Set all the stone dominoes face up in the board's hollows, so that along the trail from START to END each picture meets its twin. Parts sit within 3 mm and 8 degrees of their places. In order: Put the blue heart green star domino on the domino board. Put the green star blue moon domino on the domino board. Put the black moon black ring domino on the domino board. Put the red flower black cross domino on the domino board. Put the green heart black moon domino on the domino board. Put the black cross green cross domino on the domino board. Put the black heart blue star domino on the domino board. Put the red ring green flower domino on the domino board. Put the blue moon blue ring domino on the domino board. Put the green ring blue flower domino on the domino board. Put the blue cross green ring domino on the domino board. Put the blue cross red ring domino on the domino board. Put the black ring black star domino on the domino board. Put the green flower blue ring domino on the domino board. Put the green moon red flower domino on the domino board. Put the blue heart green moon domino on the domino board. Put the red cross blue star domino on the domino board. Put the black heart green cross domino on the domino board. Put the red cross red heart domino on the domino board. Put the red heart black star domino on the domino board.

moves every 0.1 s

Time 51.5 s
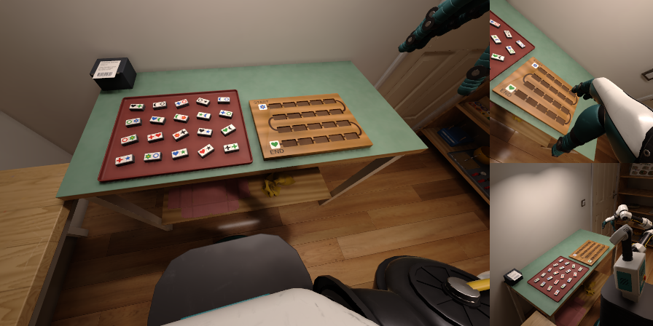C559 R571531318500600500479500598096t515488623i521606624m504606625r487607622l472604602e620525240

R498497500
Rm500498500
Ri498500500m500481499r500489501l500498501
Ri496500500m500456485r500458494l502476507
Ri495500500m502445462r502437467l506446496
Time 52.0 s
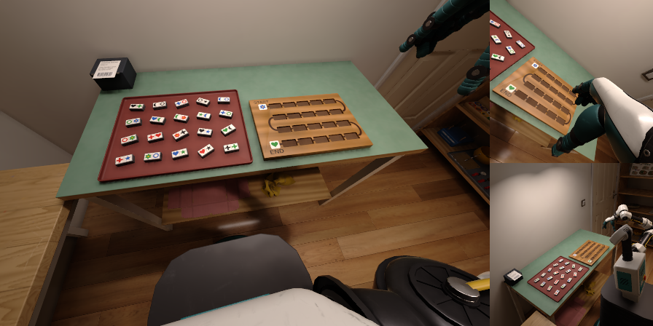C559 R571531318500600500479500598091t515488623i519605624m504583622r487589622l472597606e620525240

Rm502460457r503451448l507440468
Ri498500500m502484470l505463455
Rm501496488l501490466
Rm500499494l500500486
Rm500500495r500500495l500501494
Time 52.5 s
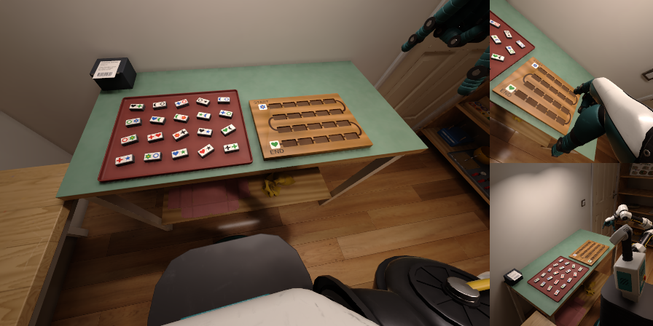C559 R571531318500600500479500598072t515488623i515605624m506543578r490540571l478538563e620525240

R498495499e501502503
R498491498e501497501
R498486498e501489498
R498481499501500500500e500481495
R498477499e499472491
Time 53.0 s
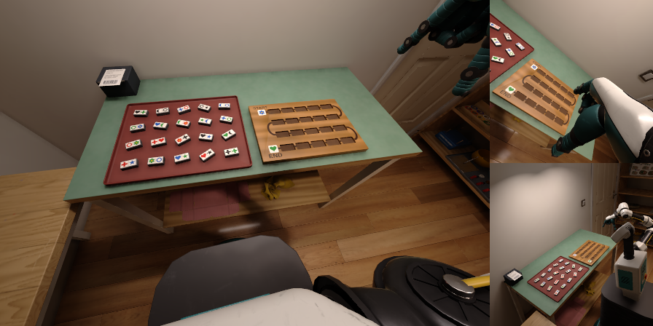C558 R570532320500600501479499598072t515488623i515606624m506544574r490540566l479539560e619524240

R498473499e495459484
R498469499e490447478
R497472499e494459487
R497474500e498468494
R498476501e501475498
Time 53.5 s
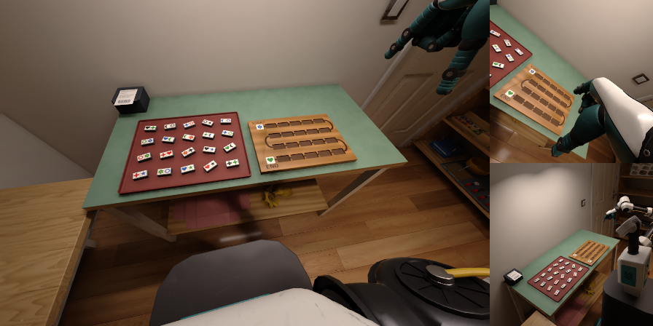C555 R569532326500600501479499598072t515488623i515606624m506544574r490540566l479539560e614514237

R499476501e500474497
R498476501e499472496
R497477501e500474498
R497476500e500474498
R498476500e499474498
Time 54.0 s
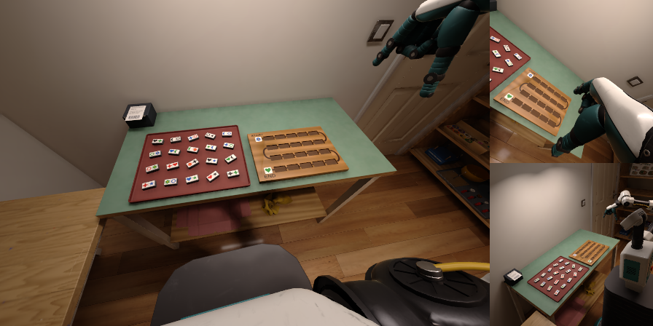C552 R568533331500600501479499598072t515488623i515606624m506544574r490540566l479539560e611510239

R499476501e499474498
R498477501e501477500
R497477501e501477500
R498477501e502478501
R498477501e501477500
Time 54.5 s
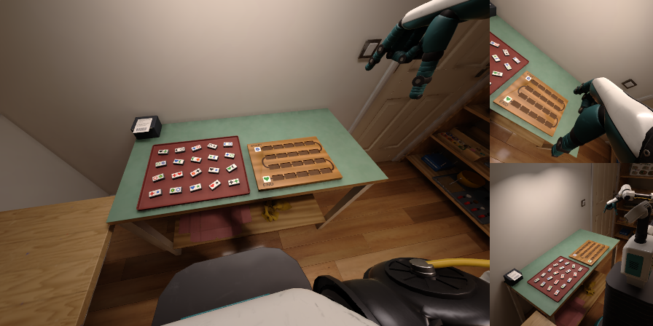C551 R567534334500600501479499598072t515488623i515606624m506544574r490540566l479539560e608505241

R498479501e502479501
R498480501e502481501
R498481501e503483502
R498479501e502481501
R498479501e502480502
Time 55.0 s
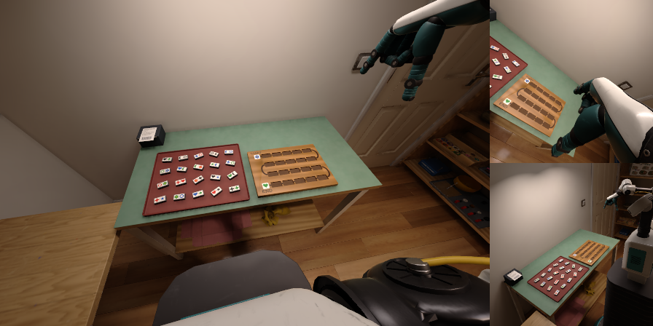C549 R566535337500600501479499598072t515488623i515606624m506544574r490540566l479539560e606505242

R498480501e503482502
R498481501e504484503
R498480501500500500500e503483502
R498480502e502482502
R498481502e503484503
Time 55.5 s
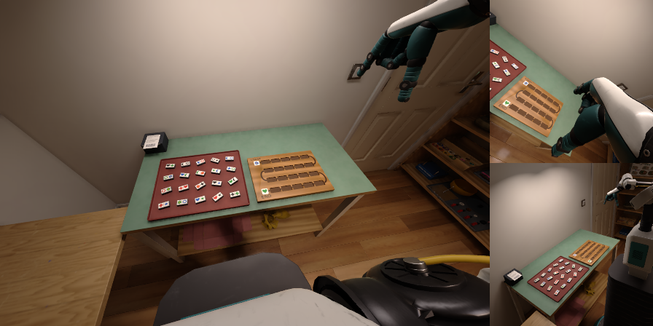C548 R566535339500600500479499598072t515488623i515606624m506544574r490540566l479539560e605503244

R497484501e507489505
R497487501e512498508
R498491501e511502507
Re506503505
R498500501499500500500
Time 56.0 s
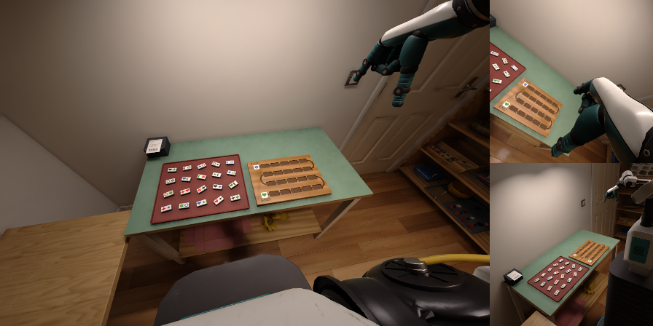C548 R566538340500600501479499598072t515488623i515606624m506544574r490540566l479539560e608506246

hold
R498497500
hold
hold
R498498502
R499499503
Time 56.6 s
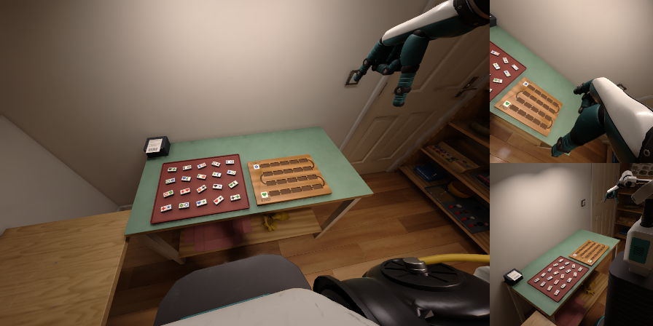C548 R566538340500600500479500598072t515488623i515606624m506544574r490540566l479539560e607505246

R500501505501500499500
R501504508501499499500
R501507511
R502509514501499499500
R503512516501499499500
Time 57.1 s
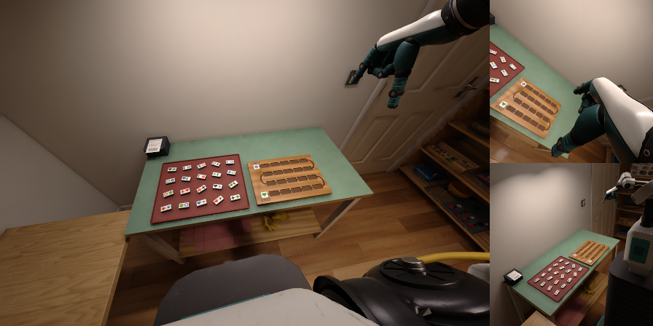C548 R567540343500600501478499598072t515488623i515606624m506544574r490540566l479539560e610510250

R503514518502499499500
R504517520502499500500
R504520521502499500500
R504524522502500500500
R503526523503500499500
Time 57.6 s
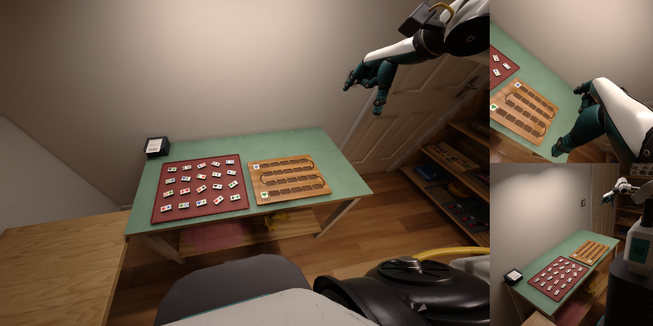C548 R570551354501600504476496597072t515488623i515606624m506544574r490540566l479539560e616525261

R502528523503501500500
R502530523503502500500
R501534522502502500500
R501536521502503500500e499551517
R500537519502504501500e496560517
